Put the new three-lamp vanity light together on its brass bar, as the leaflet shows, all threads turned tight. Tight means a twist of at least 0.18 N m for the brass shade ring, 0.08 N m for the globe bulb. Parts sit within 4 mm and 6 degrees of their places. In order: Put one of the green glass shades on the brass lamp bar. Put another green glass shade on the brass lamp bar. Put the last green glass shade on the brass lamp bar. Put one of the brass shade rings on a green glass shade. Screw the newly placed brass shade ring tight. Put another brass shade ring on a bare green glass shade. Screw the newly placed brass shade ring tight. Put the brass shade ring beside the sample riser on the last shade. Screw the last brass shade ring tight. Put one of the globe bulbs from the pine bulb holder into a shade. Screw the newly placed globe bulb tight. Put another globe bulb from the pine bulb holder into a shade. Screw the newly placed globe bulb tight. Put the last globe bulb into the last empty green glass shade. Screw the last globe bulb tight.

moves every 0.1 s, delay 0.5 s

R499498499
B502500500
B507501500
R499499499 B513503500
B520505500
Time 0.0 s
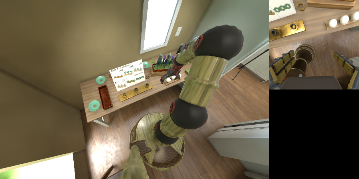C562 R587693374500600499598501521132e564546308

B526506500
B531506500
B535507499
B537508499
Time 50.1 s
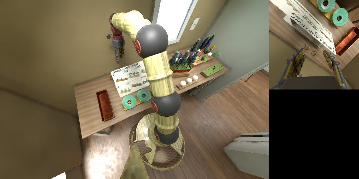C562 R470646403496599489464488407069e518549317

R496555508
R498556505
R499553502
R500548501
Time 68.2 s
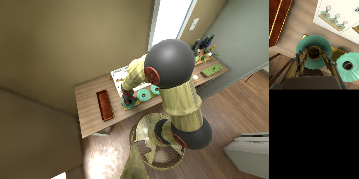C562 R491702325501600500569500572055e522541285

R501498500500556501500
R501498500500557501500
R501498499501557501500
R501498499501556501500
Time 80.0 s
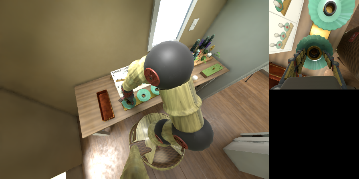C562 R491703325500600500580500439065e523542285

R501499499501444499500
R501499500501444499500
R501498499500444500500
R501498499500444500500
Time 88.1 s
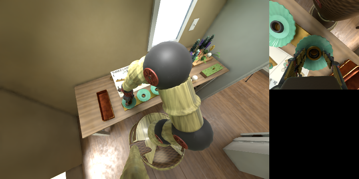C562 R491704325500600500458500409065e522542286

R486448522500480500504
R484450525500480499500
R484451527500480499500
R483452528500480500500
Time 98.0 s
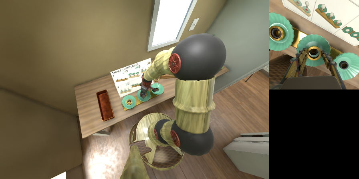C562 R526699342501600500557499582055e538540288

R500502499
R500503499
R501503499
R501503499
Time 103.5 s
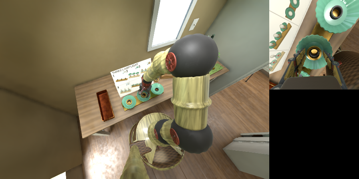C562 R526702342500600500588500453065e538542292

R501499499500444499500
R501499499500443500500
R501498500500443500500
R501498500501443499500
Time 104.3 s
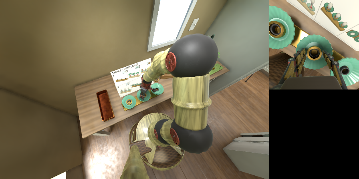C562 R526702342500600500539500592065e538542292

R501498499500443499500
R501498499500443500500
R501498500500447500500
R501499499500467500500
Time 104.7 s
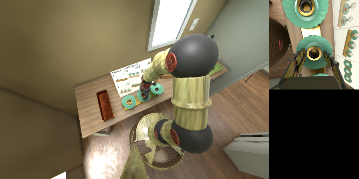C562 R526702342500600500458500591065e538542292

R501499499500488500500
R501499499500498500500
R501498500501500500483
hold
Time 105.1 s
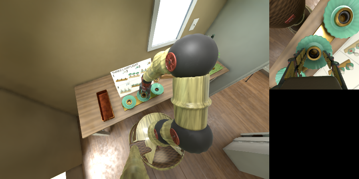C562 R526702342500600500405500530065e538542291

hold
hold
hold
R501499499
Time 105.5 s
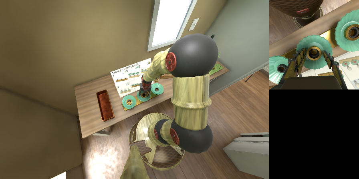C562 R526702342500600500400500500065e537542292

hold
R501499499500500500492
R501499499500504500500
R501499499500523501500
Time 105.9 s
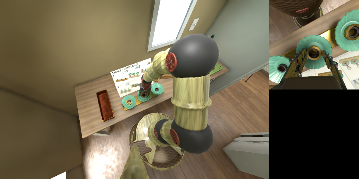C562 R526702342500600500400500501056e537542291

R501499499500544501500
R501499499500554501500
R501499499500556501500
R501499499500557501500
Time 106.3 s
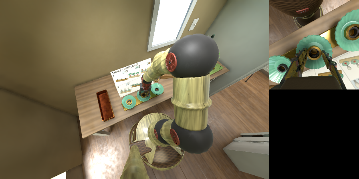C562 R526702342500600500400500501055e537542291

R501499499500557501500
R501499499500556501500
R501499499500556501500
R501499499500557501500
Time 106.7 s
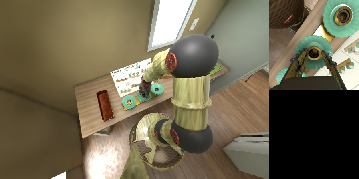C562 R526702342500600500414500551055e538542291

R501499499500557501500
R501499499500556501500
R501499499500556501500
R501499499500557501500
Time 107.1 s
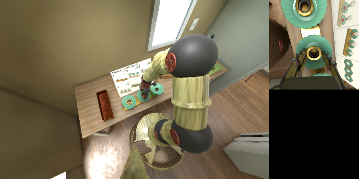C562 R526702342501600500479500598055e537542291

R501499499500557501500
R500499499500556501500
R500499499500556501500
R501499499501557502500
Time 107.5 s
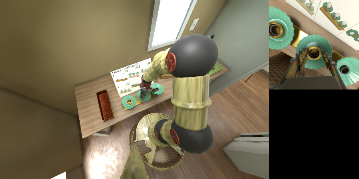C562 R526702342501600500558500581055e537542291

R501499499501557502500
R500499499500557502500
R500499499500556501500
R500499499501556501500
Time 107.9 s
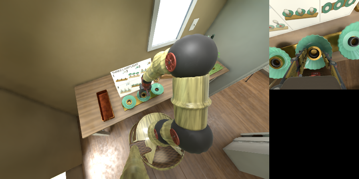C562 R526702342501600500599499512055e537542292

R500499500501557501500
R501499500501557501500
R501499500501556501500
R501499500501556501500
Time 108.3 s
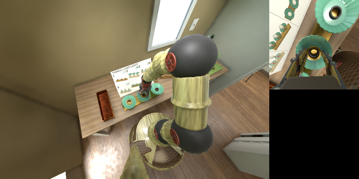C562 R526703342501600500576499435055e537542292

R501499500501557501500
R501499500501557501500
R501499500501553500500
R501499500500533500500
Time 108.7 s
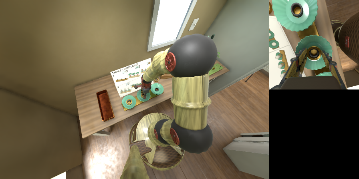C562 R526703342501600499503499400055e537542292

R501499500500512500500
hold
hold
R501499500500500500510
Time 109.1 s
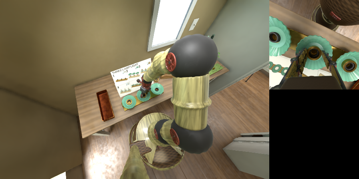C562 R526703342500600500428500430055e538542292

hold
hold
hold
hold
hold
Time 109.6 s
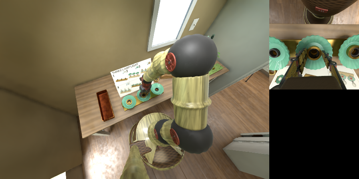C562 R526703342500600500411500454055e537542292

R501498498501496500500
R501498498501477500500
R501499499500456500500
R501499500500445500500
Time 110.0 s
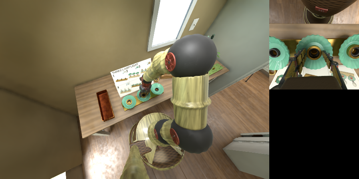C562 R526703342500600500411500455065e537543292

R501499500500444499500
R501498499500444499500
R501498499500444499500
R501499499500443500500
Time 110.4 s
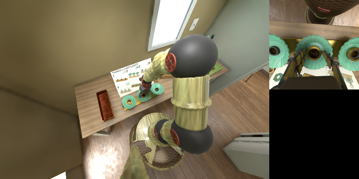C562 R526703341500600500418500443065e537542291

R501499499500443500500
R502499499500444500500
R502498500500444499500
R501498500500444499500
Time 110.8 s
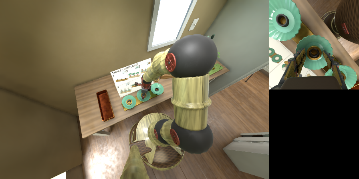C562 R526703342500600500485500401065e537542291

R501499499500443499500
R501499499500443500500
R501499499500444500500
R501498500500444500500
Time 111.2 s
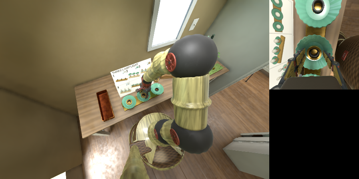C562 R526703342500600500563500422065e538542292

R501499499500444499500
R501499499501444499500
R501499499500443500500
R501498499500443500500
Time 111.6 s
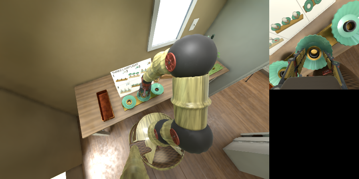C562 R526703342500600500600500494065e538542292

R501498500500444499500
R501498499501444499500
R501499499500444500500
R502499499500443500500
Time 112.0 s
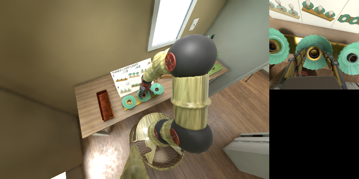C562 R526703342500600500573500569065e537542292

R501499500500443500500
R501498500501444499500
R501498499501444499500
R501498499500444500500
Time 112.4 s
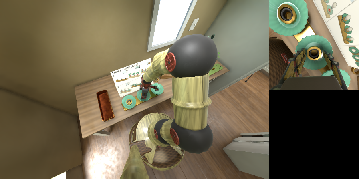C562 R526703342500600500498500600065e537542292

R501499499500447500500
R501499500500466500500
R501499499
hold
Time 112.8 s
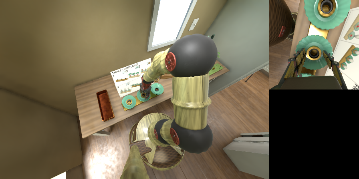C562 R526703342500600500425500566065e537542292

R501499499500500500483
hold
R501498499
hold
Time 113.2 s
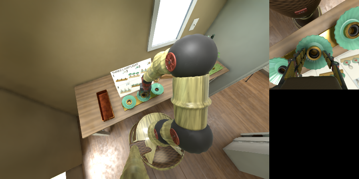C562 R526703342500600500400500502065e537542292

hold
hold
hold
hold
hold
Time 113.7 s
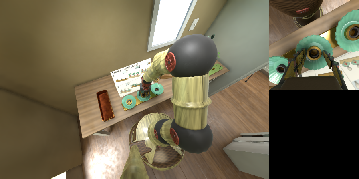C562 R526703342500600500400500501065e537542292

hold
hold
hold
R501499499500500500492
hold
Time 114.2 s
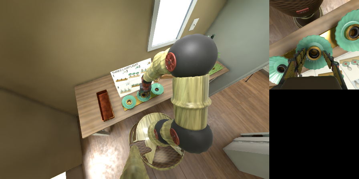C562 R526703342500600500400500501063e537542292

R501499499500504500500
R501499499500523500500
R501499499500544500500
R501499499500555501500
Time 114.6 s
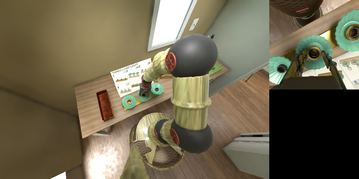C562 R526703342500600500400500501055e537542292

R501499499500556501500
R501499499500556501500
R501499499500557501500
R501499499500557501500
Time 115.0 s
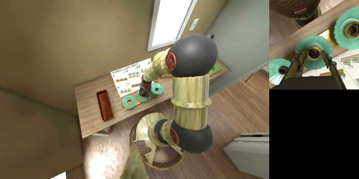C562 R526703342500600500401500514055e537542292

R501499499500557501500
R501499499500556501500
R501499499500556501500
R501499499500557501500
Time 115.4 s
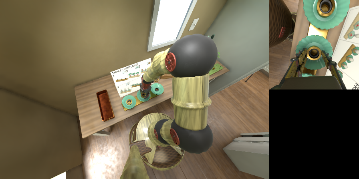C562 R526703342500600500442500581055e537542292

R501499499500557501500
R501499499500556501500
R501499499500556501500
R501499499500557501500
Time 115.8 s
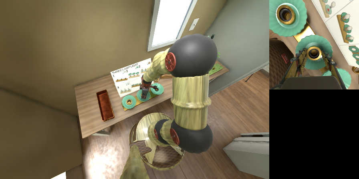C562 R526703342500600500521500598055e537542292

R501499499500557501500
R501499499500557502500
R501499499500557502500
R501499499500556502500
